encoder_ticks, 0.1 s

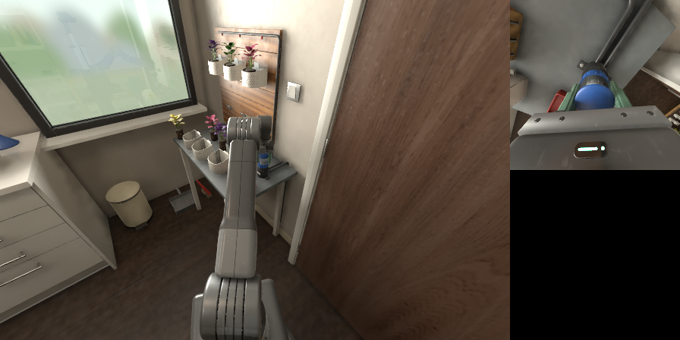R joints 13 68 33 0 79 -166, 752 -232 101, 0 0 -100, -46 -89 0, 56. Torso joints 421. Camera -82 -18 715, 77 -15 -62, -20 -98 0
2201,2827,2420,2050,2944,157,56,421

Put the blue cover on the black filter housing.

2201,2835,2428,2050,2929,180,48,421
